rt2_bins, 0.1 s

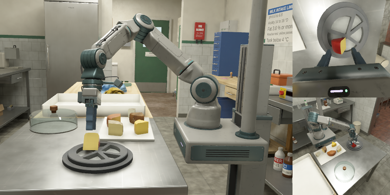R 500 277 92, 0 26 -97, -1 97 26, 60. Camera 356 1150 345, -4 -98 -17, -100 3 3

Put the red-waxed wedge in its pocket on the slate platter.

0 128 127 120 128 128 128 122
